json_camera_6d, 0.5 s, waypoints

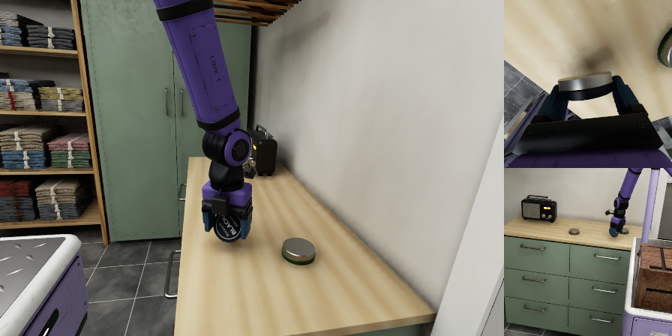R -54 130 590, -3 92 38, 96 13 -25, 73. Camera 360, 5 -95 -30
{"arm": {"position": [-0.054, 0.130, 0.590], "rotation": [0.277, -0.357, 0.892, 0.960, 0.131, -0.246], "gripper": 0.073}}

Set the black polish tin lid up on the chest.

{"arm": {"position": [-0.054, 0.115, 0.613], "rotation": [0.207, 0.168, 0.964, 0.965, 0.126, -0.229], "gripper": 0.064}}
